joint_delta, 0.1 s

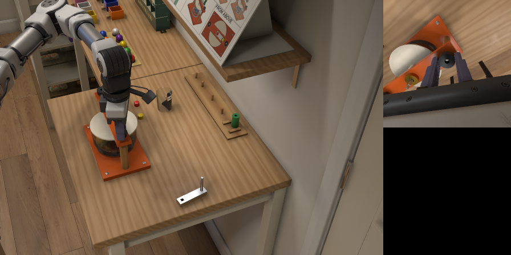R joints -51 94 77 134 78 96 118, 563 -97 153, 0 0 -100, -39 -92 0, 29. Torso joints 664. Base. Camera 344 -1037 1028, 31 68 -67, 92 -40 2

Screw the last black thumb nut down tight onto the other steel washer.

R504479492500509520762489 B500500500
